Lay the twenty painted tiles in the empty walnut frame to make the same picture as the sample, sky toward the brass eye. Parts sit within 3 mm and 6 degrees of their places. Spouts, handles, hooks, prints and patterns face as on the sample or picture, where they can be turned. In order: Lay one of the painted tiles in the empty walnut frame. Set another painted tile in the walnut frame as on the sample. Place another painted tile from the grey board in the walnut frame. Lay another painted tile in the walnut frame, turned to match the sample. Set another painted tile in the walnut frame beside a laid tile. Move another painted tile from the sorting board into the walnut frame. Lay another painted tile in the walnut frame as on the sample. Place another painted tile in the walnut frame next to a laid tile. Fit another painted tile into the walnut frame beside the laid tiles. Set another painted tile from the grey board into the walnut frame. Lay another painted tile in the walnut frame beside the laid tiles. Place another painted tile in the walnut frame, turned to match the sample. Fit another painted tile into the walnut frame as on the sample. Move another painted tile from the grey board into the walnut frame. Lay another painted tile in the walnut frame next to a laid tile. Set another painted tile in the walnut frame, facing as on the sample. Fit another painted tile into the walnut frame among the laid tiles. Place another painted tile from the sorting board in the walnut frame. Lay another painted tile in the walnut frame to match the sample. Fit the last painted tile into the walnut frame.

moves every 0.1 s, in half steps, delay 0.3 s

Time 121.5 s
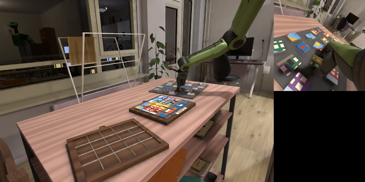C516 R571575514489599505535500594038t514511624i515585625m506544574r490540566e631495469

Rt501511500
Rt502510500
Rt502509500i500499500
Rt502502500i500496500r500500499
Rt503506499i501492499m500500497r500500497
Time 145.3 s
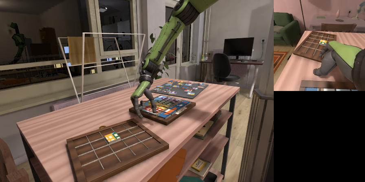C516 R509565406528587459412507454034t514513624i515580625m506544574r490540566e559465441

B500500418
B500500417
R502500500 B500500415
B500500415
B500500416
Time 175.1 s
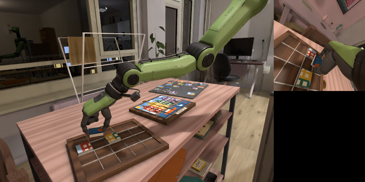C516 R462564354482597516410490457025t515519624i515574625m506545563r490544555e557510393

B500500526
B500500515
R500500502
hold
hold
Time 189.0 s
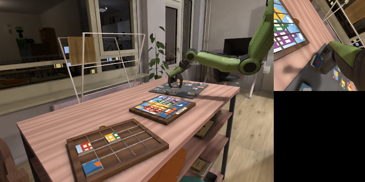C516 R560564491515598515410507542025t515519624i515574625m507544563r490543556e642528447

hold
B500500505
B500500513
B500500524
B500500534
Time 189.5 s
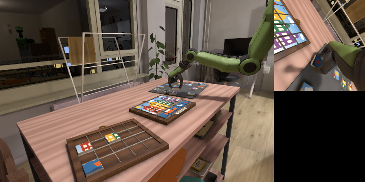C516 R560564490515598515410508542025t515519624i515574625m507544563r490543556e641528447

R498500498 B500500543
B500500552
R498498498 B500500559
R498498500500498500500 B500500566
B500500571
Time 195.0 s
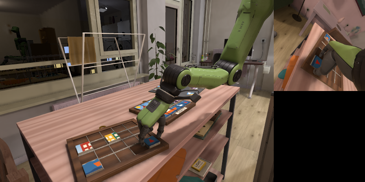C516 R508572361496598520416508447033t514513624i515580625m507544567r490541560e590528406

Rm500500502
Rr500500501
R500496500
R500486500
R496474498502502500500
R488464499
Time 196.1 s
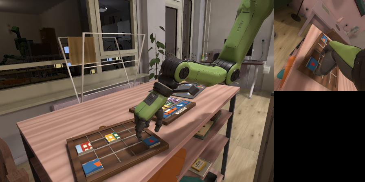C516 R501564361495598522414507450034t514513624i515580625m507543574r490540566e583525404

R389498518500512506500
R393500524498512506500
R402502529498512506500
R422504528498510504500
R449504522498506502500
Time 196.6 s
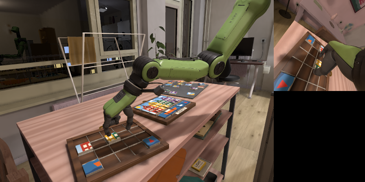C516 R476564363494597522409504458034t514513624i515580625m507544574r490540566e563513397

R475502514498504502500
R492500507
hold
hold
hold
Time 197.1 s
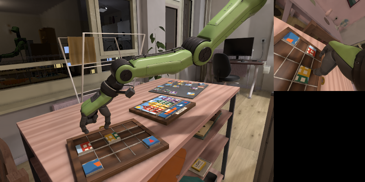C516 R461564369493597521407501464034t514513624i515580625m507544574r490540566e554504394

B500500505
B500500519
B500500538
R500500496 B500500551
R500500494 B500500553
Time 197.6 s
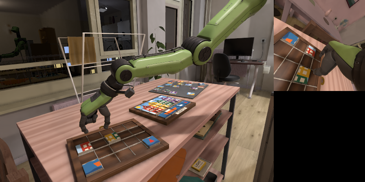C516 R461564365492597521407501462034t514513624i515580625m507544574r490540566e553504393

B500500543
B500500524
R500498506
R499500508
R500500502
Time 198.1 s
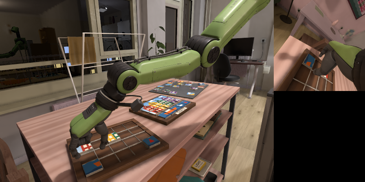C516 R465564335489597520414501448034t514513624i515580625m507544574r490540566e552504376

hold
hold
hold
hold
hold
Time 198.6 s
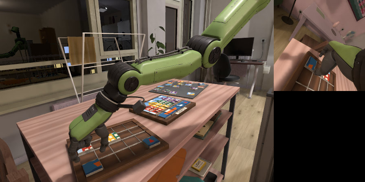C516 R465564336489597520414501449034t514513624i515580625m507544574r490540566e552504377

B500500498
B500500492
B500500484
B500500476
R500500504500500500500 B500500468
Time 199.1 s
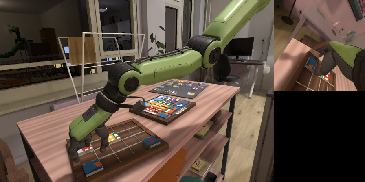C516 R465564337489597520414501449034t514513624i515580625m507544574r490540566e552504378

B500500460
R500500502 B500500453
B500500447
B500500441
B500500435
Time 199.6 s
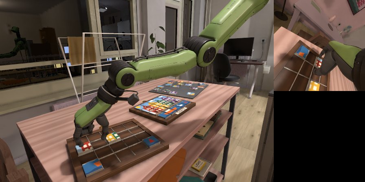C516 R462564358491597521409501459034t514513624i515580625m507544574r490540566e553504391

R500500502 B500500430
B500500426
B500500422
B500500419
B500500416
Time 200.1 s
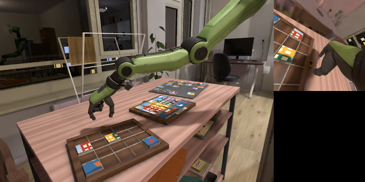C516 R462564403496597523402501481034t514513624i515580625m507544574r490540566e559504415

B500500415
R502498502 B500500414
B500500415
B500500415
B500500417
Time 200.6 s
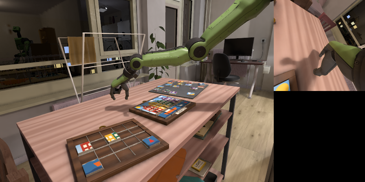C516 R478564460503597523401501512034t514513624i515580625m507544574r490540566e575504442

B500500419
B500500422
B500500426
B500500431
R500500498 B500500436
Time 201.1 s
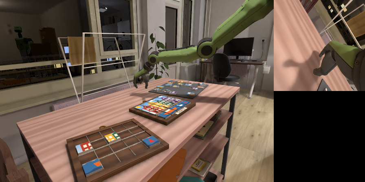C516 R511564509510597521409501541034t514513624i515580625m507544574r490540566e597504463

R498500498 B500500442
B500500448
B500500455
B500500462
B500500469
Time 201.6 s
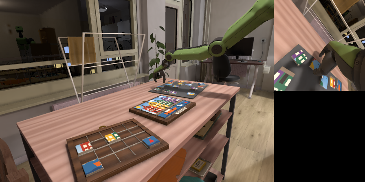C516 R549564541515597517422501563034t514513624i515580625m507544574r490540566e618504473

B500500477
R498498498 B500500485
hold
hold
hold
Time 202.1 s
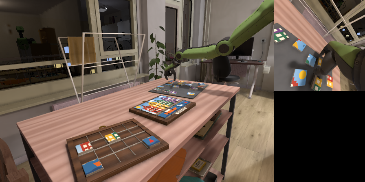C516 R566564551517597516429501571034t514513624i515580625m507544574r490540566e628504476

R506498494 B500500500
R513498487502500500500
R530496472504500500500
R545494455504498500500
R557496436504498498500
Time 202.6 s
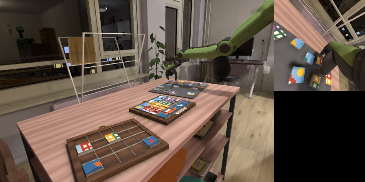C516 R567564550517597516430501571034t514513624i515580625m507544574r490540566e630506475

R567496425504498498500
R572500418504496498500
R574504416
R572506418502496498500
R567506427500496498500
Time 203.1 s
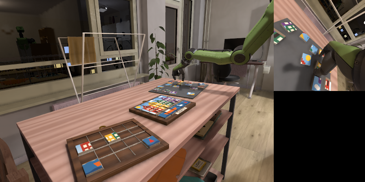C516 R583563533517596520428498569034t514513624i515580625m507544574r490540566e653521465

R548506444
R530504466
R513504483
hold
hold
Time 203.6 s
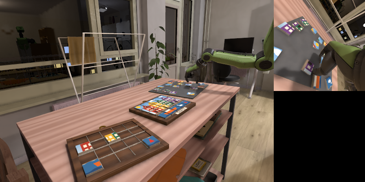C516 R598564518517596521426498568034t514513624i515580625m507544574r490540566e673525456

hold
hold
R500504498
R498510498500498500500
R498522498
R500532498498498500500
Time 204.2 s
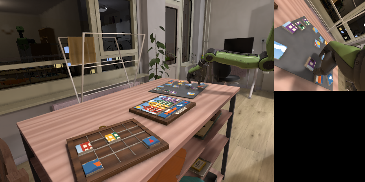C516 R599565516518596521426499568034t514513624i515580625m507544574r490540566e673525455

R500538498
R500536500498500500500
R500528500498500500500
R498516500
hold
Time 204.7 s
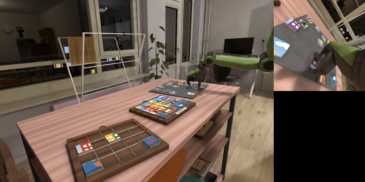C516 R599572516517596520425500566034t514513624i515580625m507544574r490540566e672526453

R500502500
Rt500504500i500496500
Rt500511500i500489500
Rt501505500i501496500r500500499
Rt501508499i501493499m500500497r500500497
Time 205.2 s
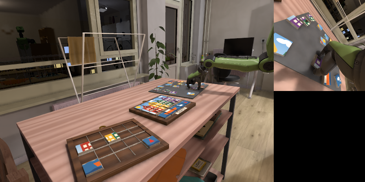C516 R599575516517597519425500566033t514514624i515579625m507544574r490540566e672526453

Rt501511498i501490498
Rm500500497r500500497
Rt501511498i501488498m500500497r500500497
Rm500500497r500500497
Rm500500497r500500497
Rm500500497r500501497
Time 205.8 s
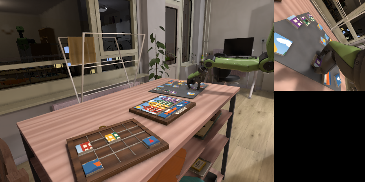C516 R599575516517597519425500566025t515520624i515575625m507544570r490540562e672526453

hold
Rm500500497r500501498
hold
hold
Rm500501498r500501499
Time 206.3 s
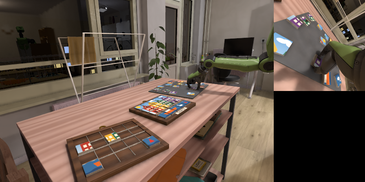C516 R599575516517597519425500566025t515520624i515574625m507544565r490542557e672526453

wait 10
R500492500
R498482500
R496468498502500500500
R488458499502498500500
R468456496502494498500
R445464490500488496500t500511498
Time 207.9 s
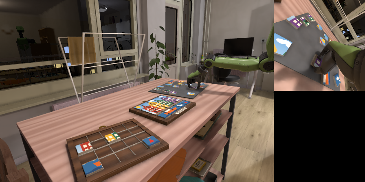C516 R599573516517597519425500567025t515520624i515574625m507545562r490543556e672526454

R425478484495480492500
R418492478493478490500
R434498479493482492500
R461502483496488496500
R483502489498494498500
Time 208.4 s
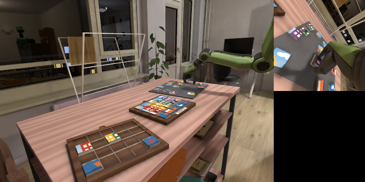C516 R586564514519596520419504558025t515520624i515574625m507545562r490543556e657526453

R496500496
hold
hold
hold
hold
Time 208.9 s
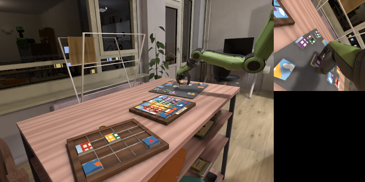C516 R579564511521596519415508552025t515520624i515574625m507545562r490543556e651526452

B500500502
B500500508
B500500517
B500500527
R496500498 B500500536
B500500545
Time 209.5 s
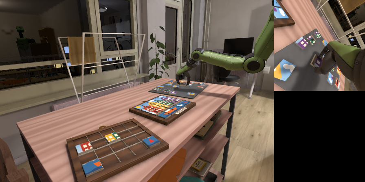C516 R577564510520596520414508550025t515520624i515574625m507545562r490543556e650526452

B500500552
B500500559
R500498498500498500500 B500500565
B500500571
B500500575
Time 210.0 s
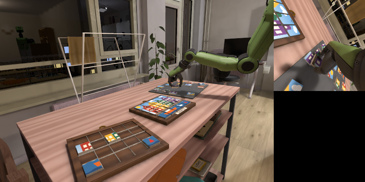C516 R557564496517596522407508536025t515520624i515574625m507545562r490543556e637526450

R498500498500500500500 B500500579
B500500582
B500500584
B500500584
B500500583
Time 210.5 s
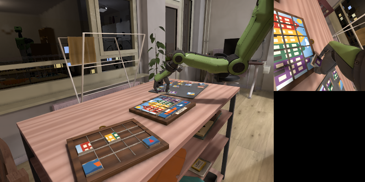C516 R529564465510596526401508509025t515520624i515574625m507545562r490543556e618526443

B500500582
B500500580
B500500576
B500500571
B500500565
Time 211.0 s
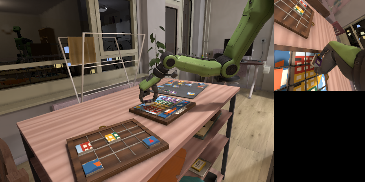C516 R508564424502596528403508479025t515520624i515574625m507545562r490543556e600526429

R502500502 B500500559
B500500552
B500500544
B500500536
B500500527
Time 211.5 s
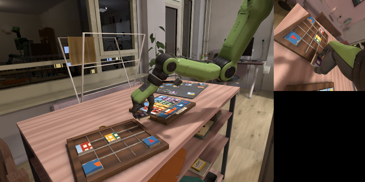C516 R502564384494596528411508454025t515520624i515574625m507545562r490543556e590526415

B500500518
R500498502 B500500509
hold
R500500502
hold
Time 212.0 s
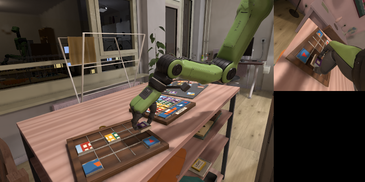C516 R502564371492596527416508447025t515520624i515574625m507545562r490543556e587526409

hold
R500502500
R498506502
R498514504
R498522504498502500500
R500528502
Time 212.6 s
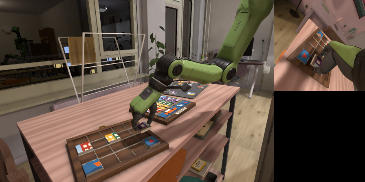C516 R502565371492596527416508447025t515520624i515574625m507545562r490543556e587526410

R500528500
R500522500
R500512500
R502506500
hold
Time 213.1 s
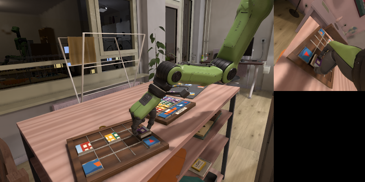C516 R501571372492596526415507447025t515520624i515574625m507545562r490543556e588527410

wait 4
R500498498
hold
hold
R500500498500500500500
hold
Rt499508499i501491499
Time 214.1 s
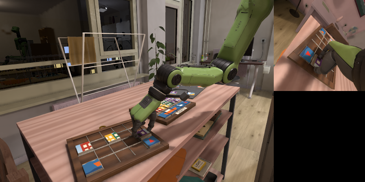C516 R501572371492596526415507447025t515520624i515574625m507545562r490543556e588527410

Rt500503500i501497500
Rt500499500i500501500
Rt501498500i500502500
Rt501497500i500503500
Rt500496500i500504500
Ri500503500m500499504r500499503
Rm500498507r500498506
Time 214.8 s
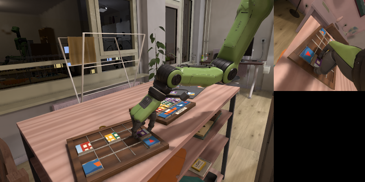C516 R501572371492596526415507447028t515517624i515577625m507545562r490543556e588527410

Rt500499500m500498507r500498506
Rm500500506r500499505
Rm500501505r500500504
hold
hold
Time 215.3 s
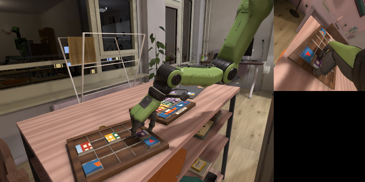C516 R501572371492596526415507447032t514514624i515580625m507543571r490540563e588527410

R500492500i500501500
R500482502
R502468506500502502500
R507460514500504504500
R516462533498508506500
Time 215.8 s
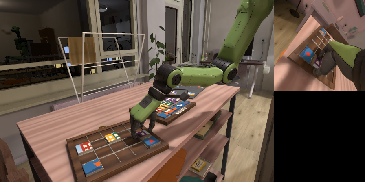C516 R501570372492596526415507447033t514514624i515580625m507544574r490541566e588527410

R528470556497514508500
R540478575495520510500
R549482589493522513500
R553486592493520513500
R555490590493520509500
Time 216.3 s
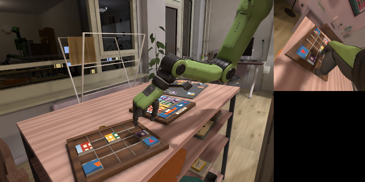C516 R506562380489596525411502454033t514514624i515581625m507544574r490541566e593527423

R555494590492518507500
R553498590492518505500
R553504588494516500500
R551508587494516496500
R546510583494514494500
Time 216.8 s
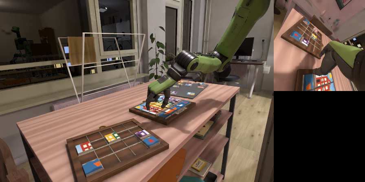C516 R521559407484597520404490472033t514514624i515581625m507544574r490541566e605514456

R542514577493514492500
R537516571493514488500
R535516564493512488500
R525512546495508490500
R516508529497506492500
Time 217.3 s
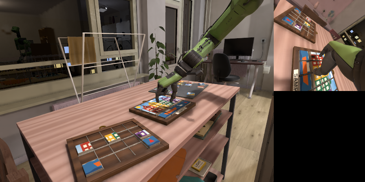C516 R533562428492598516401495485033t514514624i515581625m507544574r490541566e601486480

R509504515
hold
hold
hold
B500500497
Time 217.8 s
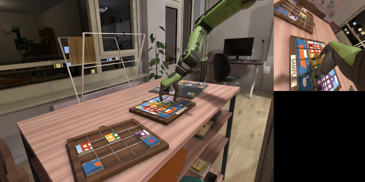C516 R537564435498599513401500490033t514514624i515581625m507544574r490541566e595475484

B500500488
B500500473
B500500458
B500500445
R502500502500502500500 B500500436
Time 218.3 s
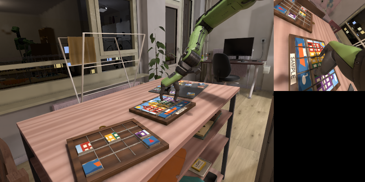C516 R539564439499599514400500493033t514514624i515581625m507544574r490541566e599475486

B500500429
B500500426
R500498500 B500500425
B500500426
B500500430
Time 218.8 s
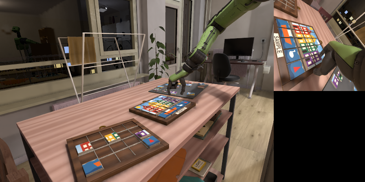C516 R559564467503599513402500520033t514514624i515581625m507544574r490541566e626475495

B500500438
B500500449
R498500498 B500500461
B500500474
R498500498 B500500488
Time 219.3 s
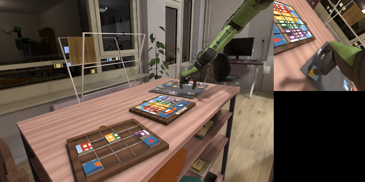C516 R580564485505599512409500541033t514514624i515581625m507544574r490541566e654474499

R498500498500498500500
hold
hold
hold
hold
